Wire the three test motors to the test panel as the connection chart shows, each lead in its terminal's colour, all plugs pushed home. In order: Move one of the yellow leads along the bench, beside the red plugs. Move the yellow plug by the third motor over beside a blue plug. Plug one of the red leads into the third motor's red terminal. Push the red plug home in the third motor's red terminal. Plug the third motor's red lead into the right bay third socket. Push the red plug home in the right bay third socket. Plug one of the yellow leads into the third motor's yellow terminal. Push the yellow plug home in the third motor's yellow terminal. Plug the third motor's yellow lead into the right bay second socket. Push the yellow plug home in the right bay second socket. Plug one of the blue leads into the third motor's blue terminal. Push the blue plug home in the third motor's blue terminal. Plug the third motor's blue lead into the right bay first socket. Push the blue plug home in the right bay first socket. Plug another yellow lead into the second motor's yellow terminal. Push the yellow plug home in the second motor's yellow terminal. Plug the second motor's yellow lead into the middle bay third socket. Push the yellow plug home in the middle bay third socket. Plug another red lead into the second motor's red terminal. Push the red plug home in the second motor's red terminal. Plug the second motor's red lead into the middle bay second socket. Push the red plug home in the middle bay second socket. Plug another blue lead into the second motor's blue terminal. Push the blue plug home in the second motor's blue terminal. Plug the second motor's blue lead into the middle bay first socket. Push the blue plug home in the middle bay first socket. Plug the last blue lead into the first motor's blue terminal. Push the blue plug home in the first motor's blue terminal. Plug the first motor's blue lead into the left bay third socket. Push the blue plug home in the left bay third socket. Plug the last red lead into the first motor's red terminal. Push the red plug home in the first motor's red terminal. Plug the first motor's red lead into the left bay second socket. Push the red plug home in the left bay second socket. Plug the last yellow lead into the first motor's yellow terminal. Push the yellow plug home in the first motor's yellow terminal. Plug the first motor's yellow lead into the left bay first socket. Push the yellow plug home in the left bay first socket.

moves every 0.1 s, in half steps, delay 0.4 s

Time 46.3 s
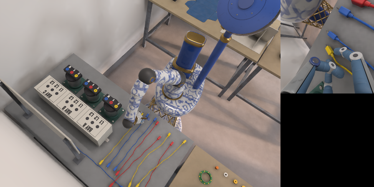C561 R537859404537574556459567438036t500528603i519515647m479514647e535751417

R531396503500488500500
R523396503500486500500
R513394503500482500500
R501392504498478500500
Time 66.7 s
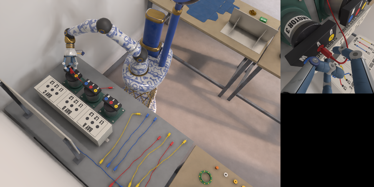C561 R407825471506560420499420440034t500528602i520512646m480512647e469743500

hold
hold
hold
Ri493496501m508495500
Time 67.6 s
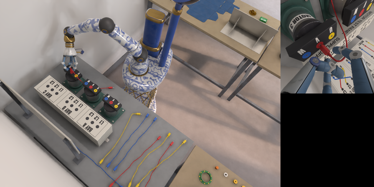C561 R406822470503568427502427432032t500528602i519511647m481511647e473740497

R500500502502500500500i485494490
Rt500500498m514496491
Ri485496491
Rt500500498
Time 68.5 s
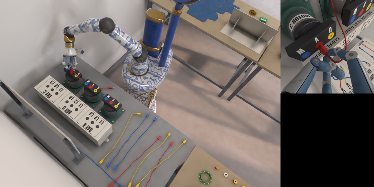C561 R407822470503568427502427432016t500528600i511503642m492503641e473740497

R500528500
R498528502t500500502
R498522500t500500499
R500522500
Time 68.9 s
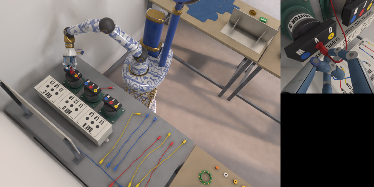C561 R407823469503568427503427432017t500528600i511506643m492505641e473740497

R502520502
R502510500
R501500496t500500501
R501492494
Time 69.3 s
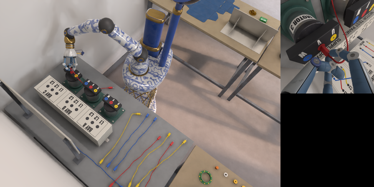C561 R406825470503568426503426432019t500528600i511509643m492508641e472741497

R501488494
R500490498
Rt500500502m513497492
Ri485498492m513499493
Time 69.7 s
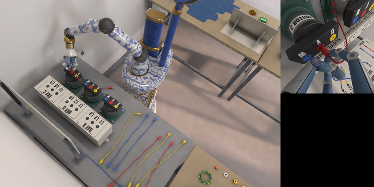C561 R407824470503568427502427432017t500528600i511506642m492505641e472740497

Rt500500499m513500493
Ri503503499m493504502
Ri507504499m493504499
hold
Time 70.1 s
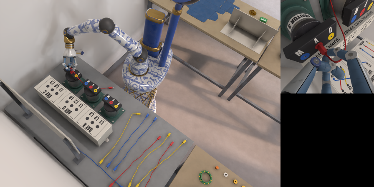C561 R407823469503568427502427432015t500528602i510502642m492500640e473740497

Ri507503499m493504499
Rt500500501i508506503m490507505
Ri505505505m495506505
Rt500500502i500503504m499504504
Rt500500502i499501503m500502503
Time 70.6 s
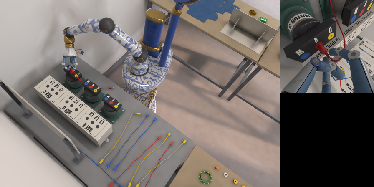C561 R407823469503568427502427432023t500528600i516506641m486504639e473740497

Ri499501502m500501503
hold
hold
hold
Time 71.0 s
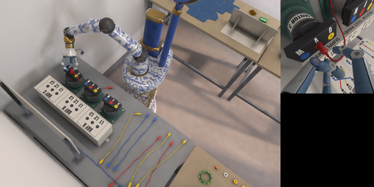C561 R407823469503568427502427432033t500528601i521511645m480510644e473740497

R500486518
R499468539502500500500e505494505
R499446551508500500500
R504436552516502500500
R519440547522510499500
R537454535524518499500
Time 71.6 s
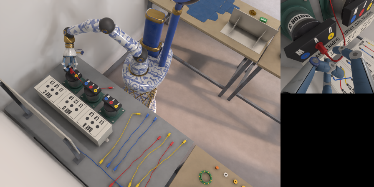C561 R407822470503568427502427432034t500528602i520512647m480511647e473739497

R550470522526524498500
R554482514526526498500
R555490508524528497500
R556494502523528495500
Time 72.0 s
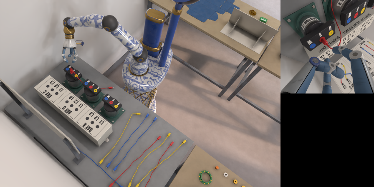C561 R408810482501576434500434424034t500528602i520512647m480511647e479734498

R555500498523530493500
R552506493523530493500
R548512487523530491500
R547516483520530489500
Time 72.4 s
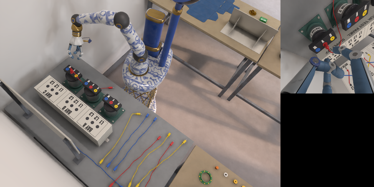C561 R420806486489587451481450415033t500528602i520512647m480511647e502722495

R545520480520530489500
R544524476520530489500
R542528470518530488500
R541530470515532486500
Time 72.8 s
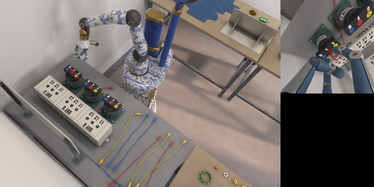C561 R429808485486593467463464415034t500528602i520512647m480511647e513719495

R540532468515532486500
R540534467515532484500
R540536468515530484500
R538536469513532483500
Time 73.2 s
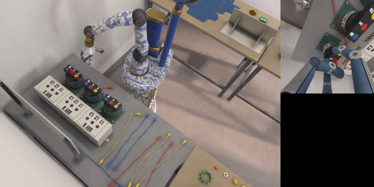C561 R439813480487598483442479421033t500528602i520512647m480511647e521718496

R539538471513532483500
R537538471512532481500
R535540474510530481500
R535542474508530482500
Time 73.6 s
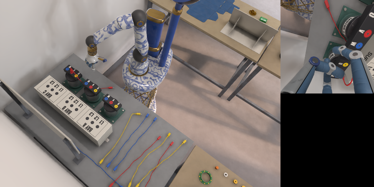C561 R449821473497600497422496437033t500528602i520512647m480511647e519719493

R534542476508530480500
R534544478506532480500
R533548480505530478500
R533552482504528481500
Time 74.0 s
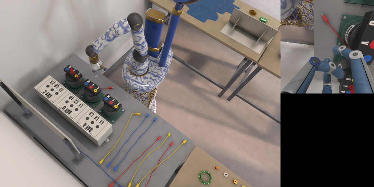C561 R456828468509600505411510455034t500528602i520512647m480511647e514720488

R529562485502524483500
R526572490501518487500
R518566496501510494500
R512552499
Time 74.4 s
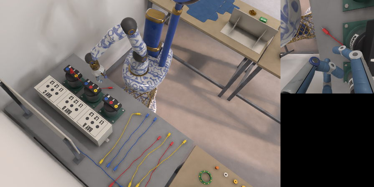C561 R464838463524597506406525476033t500528602i520512647m480511647e505723481

R507528503
R502510502
hold
hold
